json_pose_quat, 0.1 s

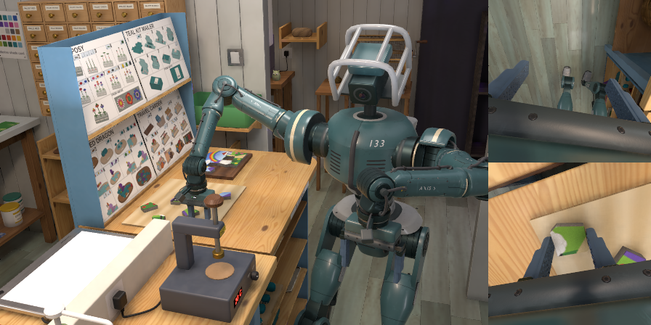R 329 -469 31, 0 0 -100, 21 -98 0, 47. L 537 215 211, 0 0 -100, 0 -100 0, 110. Base. Camera 1457 554 886, -74 -54 -39, -57 82 -5
{"right": {"position": [0.329, -0.469, 0.031], "rotation": [0.000, 0.994, 0.106, 0.002], "gripper": 0.047}, "left": {"position": [0.537, 0.215, 0.211], "rotation": [0.000, 1.000, 0.001, 0.000], "gripper": 0.110}, "base": [0.000, 0.000, 0.000]}

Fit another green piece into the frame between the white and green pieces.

{"right": {"gripper": 0.040}}
